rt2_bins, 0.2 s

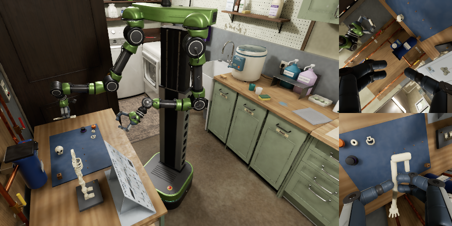R 527 -508 252, 17 27 -95, 66 68 31, 4, tips 0 -11 128, 12 10 130, -12 10 130. L 433 -115 306, 69 -69 -22, 40 62 -68, 32, tips 0 25 129, 12 -24 130, -12 -24 130. Base. Camera 1125 692 1069, -71 -43 -55, -52 85 2

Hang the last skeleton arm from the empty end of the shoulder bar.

0 136 170 120 152 112 134 255 128 128 128 128 128 128 128 128 128 144 101 101 130 111 153 186 128 128 128 128 128 128 128 128 128 128 128 128
